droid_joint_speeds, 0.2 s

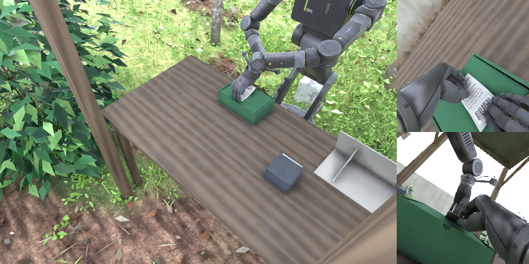R joints 18 30 -67 96 -88 -53 118, 471 -65 905, 88 21 -42, 42 9 91, 0, tips 15 41 124, 21 54 125, 4 52 125, -13 50 122, -28 50 109. L joints 73 2 -89 54 68 -59 36, 555 -60 896, -28 0 -96, -90 36 26, 10, tips 15 -32 125, 21 -57 124, 4 -57 123, -12 -59 120, -27 -65 109. Torso joints 377. Base. Camera 1454 579 1898, -44 -46 -77, -72 69 -1

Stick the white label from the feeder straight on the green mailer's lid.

[0.00, 0.00, 0.00, 0.00, 0.00, 0.00, 0.00, 1.00, 0.000, 0.000, 0.000, 0.000, 0.000, 0.000, 0.000, 0.000, 0.000, 0.000, 0.000, 0.000, 0.000, 0.000, 0.000, 0.00, 0.00, 0.00, 0.00, 0.00, 0.00, 0.00, 0.80, 0.000, 0.000, 0.000, 0.005, -0.010, 0.006, 0.000, -0.010, 0.006, 0.000, -0.008, 0.000, 0.000, 0.000, 0.000, 0.000, 0.000, 0.000, 0.00]
